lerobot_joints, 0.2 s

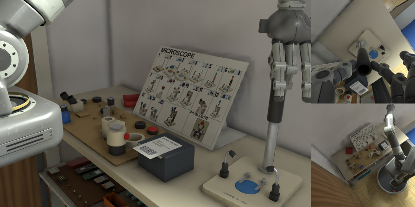R joints 5 46 -49 73 5 91 62, 591 -360 264, -4 -2 -100, -78 -62 4, 28, tips 0 -26 175, 30 94 176, 0 25 177, -30 98 176. Torso joints 732. Base. Camera -163 -633 473, 70 63 -34, 67 -74 1
{"j1.pos": 4.9, "j2.pos": 46.2, "j3.pos": -49.4, "j4.pos": 73.2, "j5.pos": 5.0, "j6.pos": 90.8, "j7.pos": 61.7, "grip.pos": 18, "thumb_x.pos": 0.0, "thumb_y.pos": -26.0, "thumb_z.pos": 174.8, "index_x.pos": 30.3, "index_y.pos": 94.1, "index_z.pos": 175.9, "middle_x.pos": 0.0, "middle_y.pos": 25.2, "middle_z.pos": 177.0, "ring_x.pos": -30.3, "ring_y.pos": 97.6, "ring_z.pos": 175.5, "t1.pos": 731.8, "forward.pos": 0.0, "left.pos": 0.0, "turn_left.pos": 0.0}

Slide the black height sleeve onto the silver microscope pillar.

{"j1.pos": 4.7, "j2.pos": 47.9, "j3.pos": -48.6, "j4.pos": 75.7, "j5.pos": 8.2, "j6.pos": 86.0, "j7.pos": 62.7, "grip.pos": 9, "thumb_x.pos": 0.0, "thumb_y.pos": 2.2, "thumb_z.pos": 162.8, "index_x.pos": 30.3, "index_y.pos": 94.1, "index_z.pos": 175.8, "middle_x.pos": 0.0, "middle_y.pos": -18.7, "middle_z.pos": 155.0, "ring_x.pos": -30.3, "ring_y.pos": 97.2, "ring_z.pos": 175.7, "t1.pos": 731.9, "forward.pos": 0.0, "left.pos": 0.0, "turn_left.pos": 0.0}
